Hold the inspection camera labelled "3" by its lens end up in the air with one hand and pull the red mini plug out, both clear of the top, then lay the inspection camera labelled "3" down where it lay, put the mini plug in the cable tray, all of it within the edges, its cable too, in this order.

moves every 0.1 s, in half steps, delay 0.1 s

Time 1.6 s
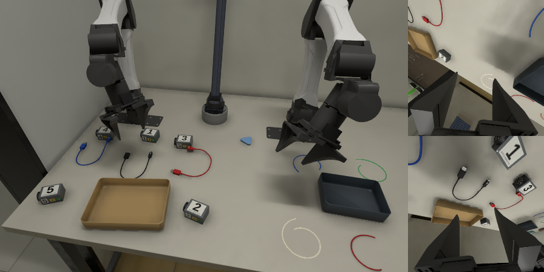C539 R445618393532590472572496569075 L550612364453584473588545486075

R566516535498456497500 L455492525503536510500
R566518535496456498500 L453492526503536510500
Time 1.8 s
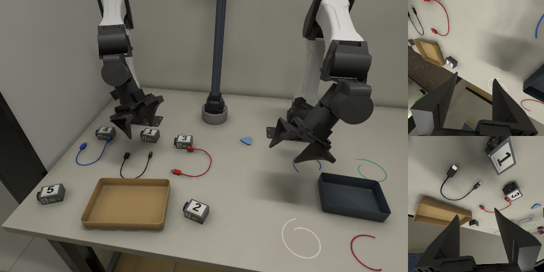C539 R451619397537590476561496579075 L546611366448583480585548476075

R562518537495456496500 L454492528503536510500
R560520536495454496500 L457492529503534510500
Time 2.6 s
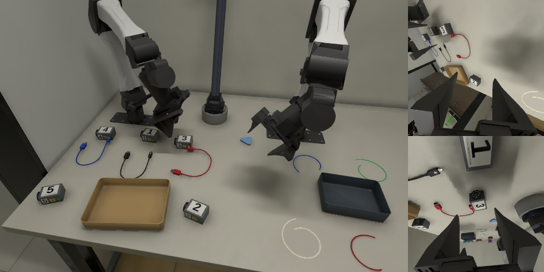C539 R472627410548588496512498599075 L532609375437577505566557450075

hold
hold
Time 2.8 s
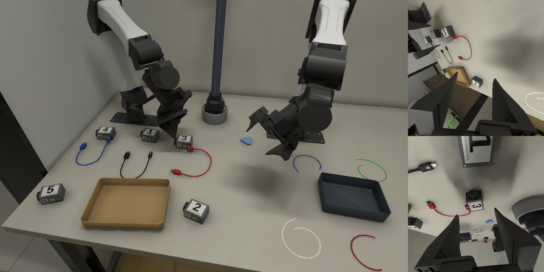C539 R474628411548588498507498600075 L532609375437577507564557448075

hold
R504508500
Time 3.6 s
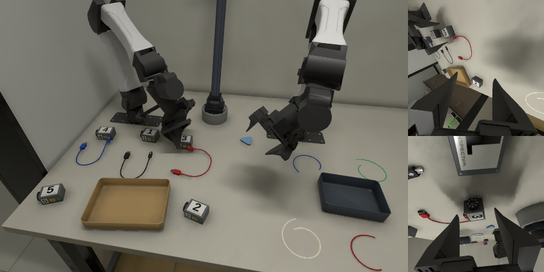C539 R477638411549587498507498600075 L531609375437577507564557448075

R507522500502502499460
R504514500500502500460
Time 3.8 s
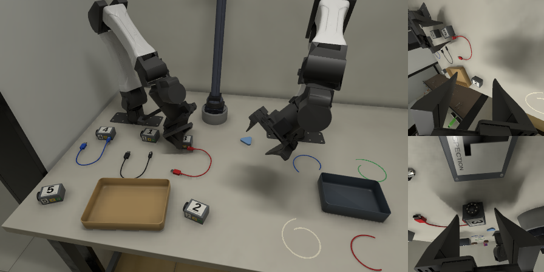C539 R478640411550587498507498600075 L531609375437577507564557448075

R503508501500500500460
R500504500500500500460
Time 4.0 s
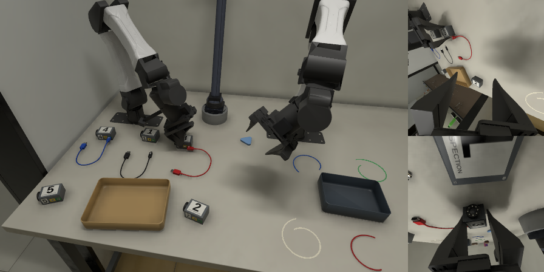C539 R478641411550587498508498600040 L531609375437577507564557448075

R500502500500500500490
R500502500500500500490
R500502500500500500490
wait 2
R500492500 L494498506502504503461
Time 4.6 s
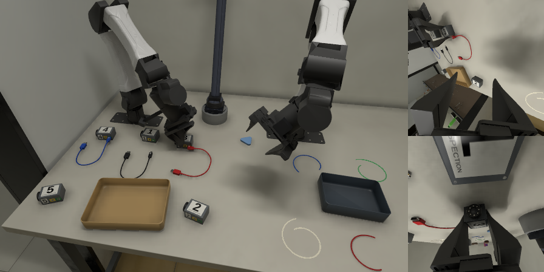C539 R478642411550587498508498600040 L531609375437577507564557448075

R503480501497500499500 L491498508500508504500
R508458498491498501500 L483494515501514506500
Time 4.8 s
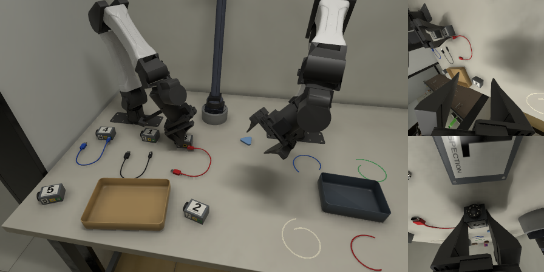C539 R478641411549587498508498600040 L531609375436576508563558448057

R516440495482496501500 L476490522503518510500
R522438494472494503500 L468486531506524510500
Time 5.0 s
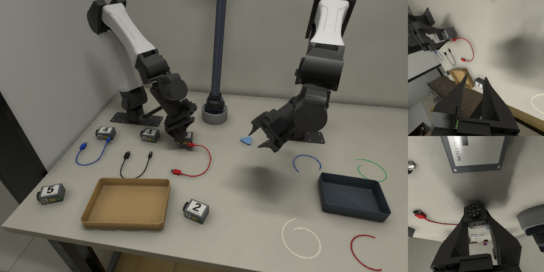C539 R479637411549587496507501600040 L529608377435575511559559445036

R526444493464494506500 L461486536506528513500
R529456494459494506500 L457486538506532513500
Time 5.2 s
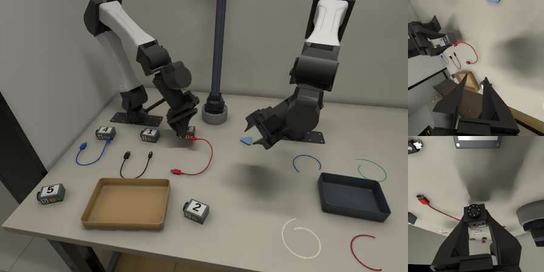C539 R481631410548587488504511599040 L526607380434573517553562442036

R530466496459492506500 L457488540507532515500
R533472492458492504500 L457490540507532515500
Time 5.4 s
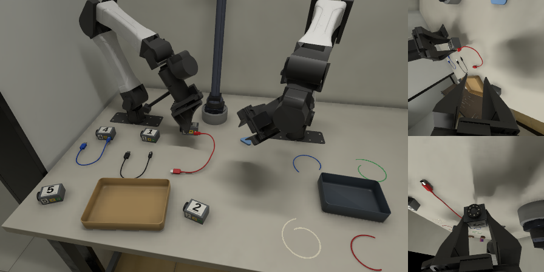C539 R483628410546586478501524597040 L522606383433570525544565438036

R536472490457492503500 L458492539507532515500
R536472490457492503500 L459496537506532513500
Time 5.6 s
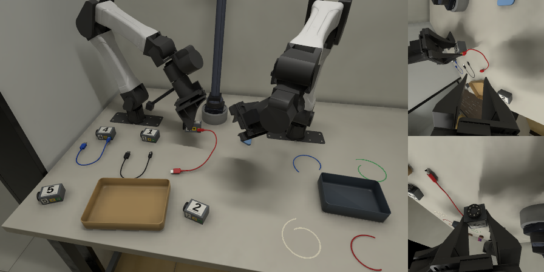C539 R486625410545583468497537593040 L518605387433566534534568435036

R534476494460492503500 L459500537506532513500
R531478493462492502500 L459504537507532515500
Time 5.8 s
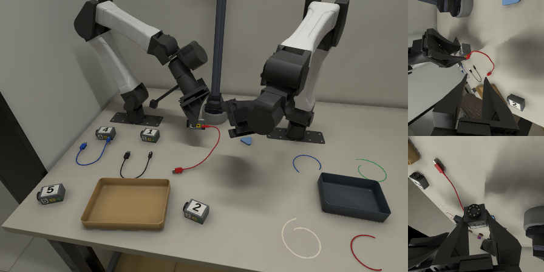C539 R489623409545579459494549587040 L514605390434563542525570433036

R528480492466492502500 L461508536507532515500
R521484492473494502500 L466510532506528513500
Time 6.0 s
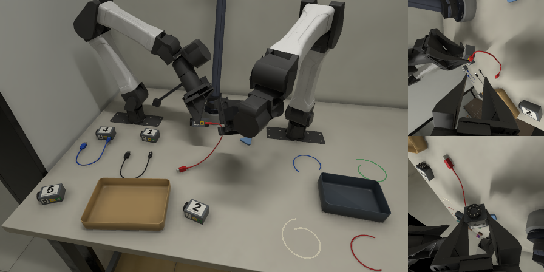C539 R491622409546574451492558581040 L511606393436559550514572433036

R515488493480496503500 L471512529505524511500
R510492494 L480508521502516508500
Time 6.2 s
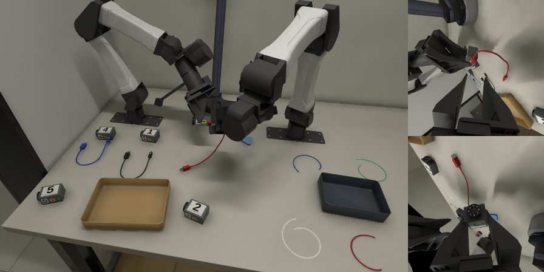C539 R493621409546571447489564576040 L508607396439556556506574433036

L485506514503512505500
R504494495496500498500
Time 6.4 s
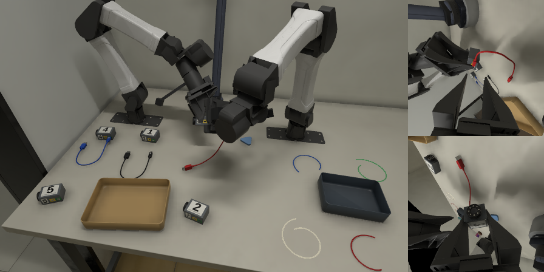C539 R493620408545571446488565575040 L506608398440554559501574433036

hold
hold
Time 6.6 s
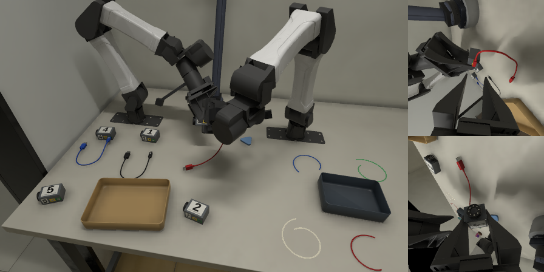C539 R493620408545571446488565575040 L505608399441554561500575434036

L496500505
L495504510502502503500
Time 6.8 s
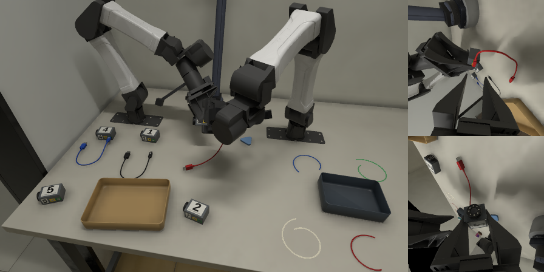C539 R493620408545571446488565575040 L505608399441554561499575433036

L492512521505504504500
L489518528507504503500
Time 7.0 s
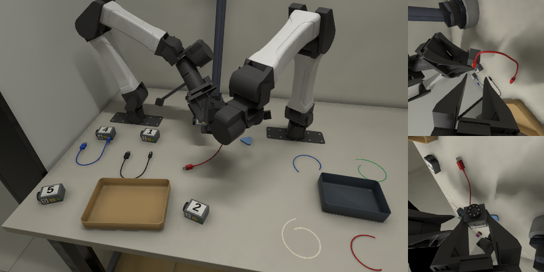C539 R493620408545571446488565575040 L505609400441553561498575434036

L486520532507504503500
L485518530505504501500
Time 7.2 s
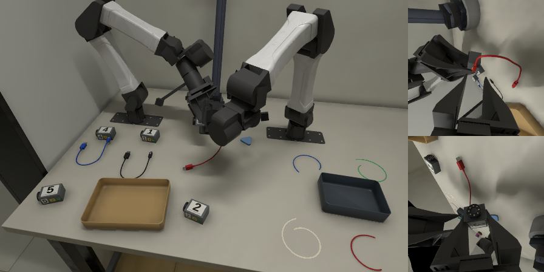C539 R493620408545571446488565575040 L504611402442551563497576435036

L486514527
L487512524504502502500
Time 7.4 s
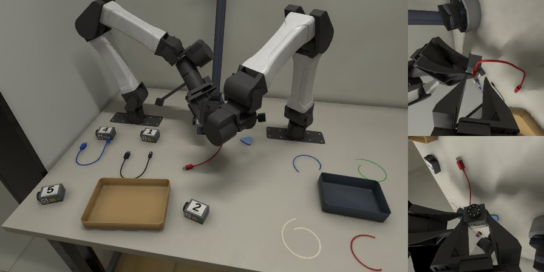C539 R493620408545571446488565575040 L502613405443550565496577436036

L490508518
L493504511
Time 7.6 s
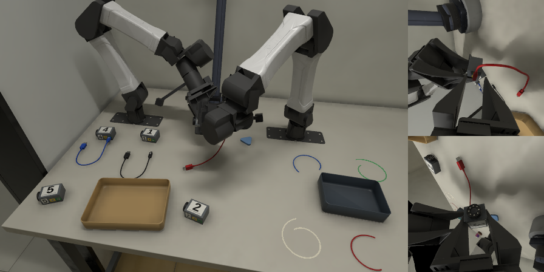C539 R493620408545571446488565575040 L501614407443550565495577437036

hold
hold
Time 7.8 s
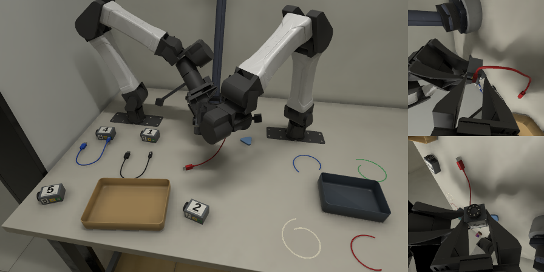C539 R493621409545571446488565575040 L501615408443550565495577437036

L499498503
L499498503501500502464
hold
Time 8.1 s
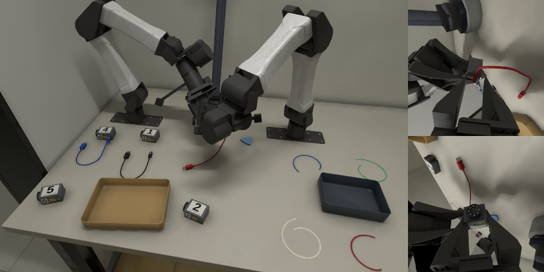C539 R493621409545571446488565575040 L501615408443550565495577437036

hold
hold
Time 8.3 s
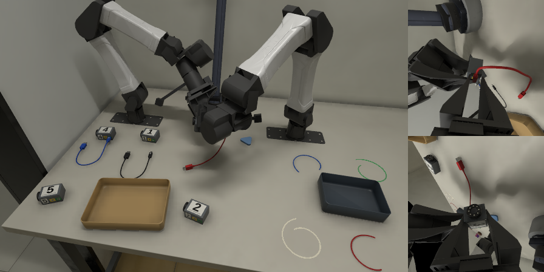C539 R493621409545571446488565575040 L501615408443549565495578437012

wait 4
R506492494496500498500 L498498497
R505494492497500499500 L498494492
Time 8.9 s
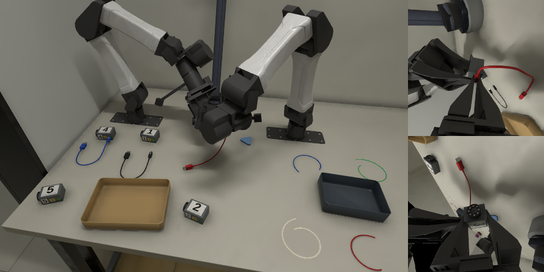C539 R493621409545571446488565575040 L501615408443549566495578438007

R503496493500498500500 L497490488498500501500
R501498497504496502500 L495486484499500505500
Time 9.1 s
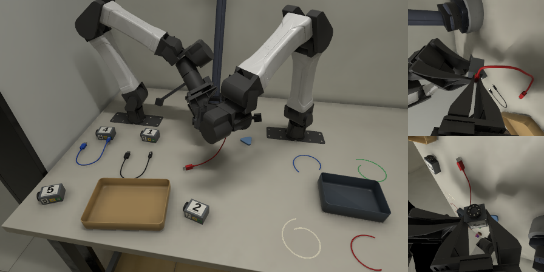C539 R493621408545571445488565575040 L501614407443549566495578437007

R498502501509492506500 L494480478500498507500
R493508504512492509500 L492476472500498507500
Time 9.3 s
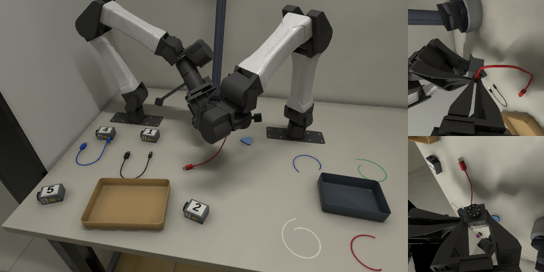C539 R493620407545571445488565575040 L501614406443550565495577437007

R488514507517490513500 L490472468499498510500
R483522515522488517500 L489470467497498511500
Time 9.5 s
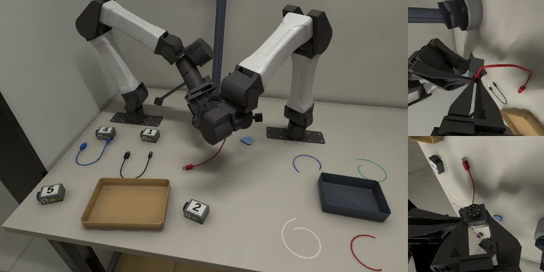C539 R493619406544571445487565575040 L501612404442549565495577437007

R480530524528486518500 L488468465498498513500
R476538533531484521500 L488468465498498513500
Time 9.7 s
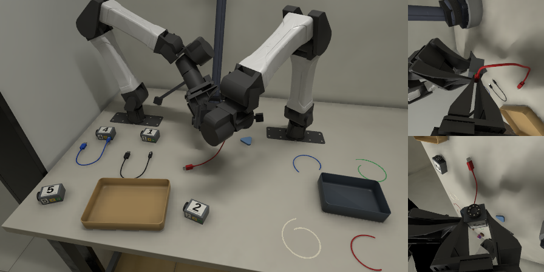C539 R493617404544572445486565575040 L501610402442549565494577436007

R476536533529486520500 L487470471498498513500
R486512516516492511500 L491480477501500509500
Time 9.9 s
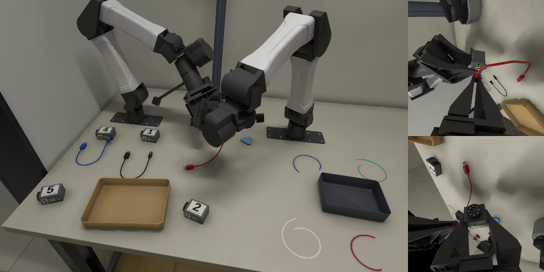C539 R491620406541579454479557579040 L500607398440548564492576435007

R494504506510494505500 L492484484501500506500
R497500502 L495488489
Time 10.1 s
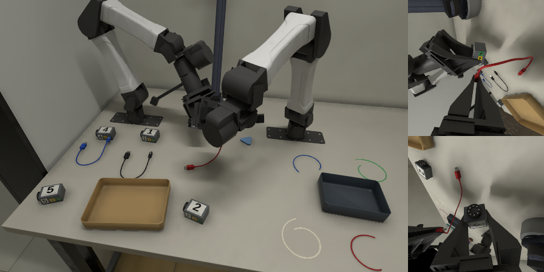C539 R489622408539583459475552582040 L499606396438547563490575435007

hold
R501498497500498500500
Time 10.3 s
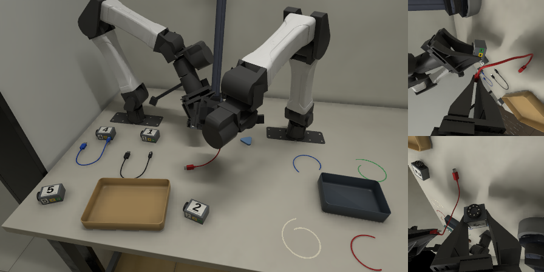C539 R488622408538584462473549583040 L499605395438546563490575435007

hold
R503496498
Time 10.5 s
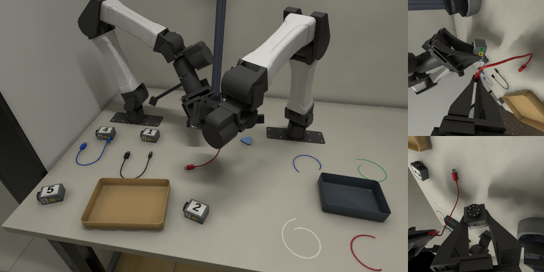C539 R488623408538585462473549583040 L499604394438546563490575435007

hold
R500500500502502499500 L497496499499500503500
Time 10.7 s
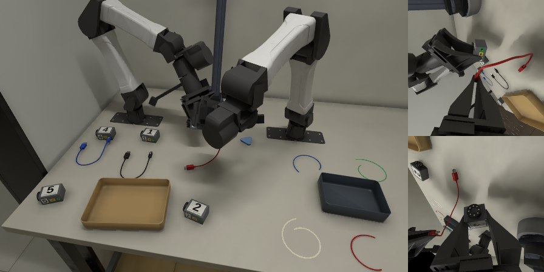C539 R488622408538585463473549583040 L499604394438546563490575435007

R496504500506504499500 L496492498496500505500
R492510502515508493500 L495484496491500505500
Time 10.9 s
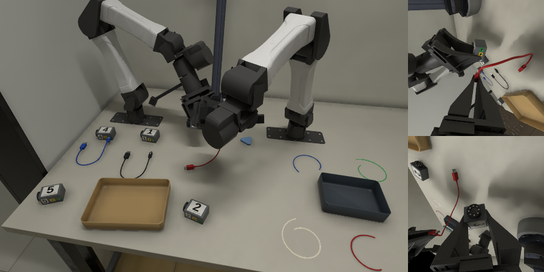C539 R488623408538585463473548583040 L499604394438546563490575434007

R486514504522512489500 L494476494487498506500
R482520504528516488500 L492468491480498505500
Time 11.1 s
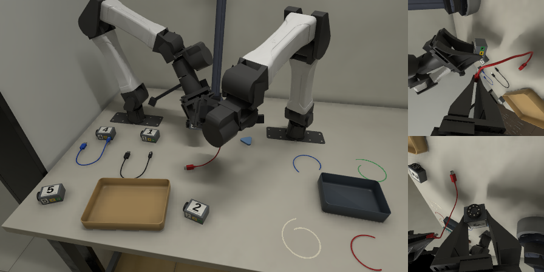C539 R487623408538586466475545586040 L498603394437547562488573433007

R480522505532520487500 L490462487474498507500
R478524506536522485500 L488454484467498508500
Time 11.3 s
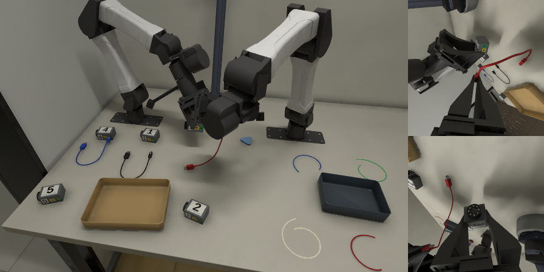C539 R485625409539587471481538590040 L497601393436549559487569429007

R478522506536522485500 L487448482465496507500
R480524505536520485500 L481442481461492509500
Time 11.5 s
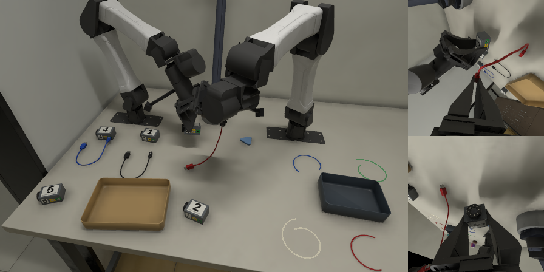C539 R483628409541589479489528595040 L496596392434553554486561422007

R480528505535520484500 L480438479461490509500
R480540505531518486500 L477436477462488511500
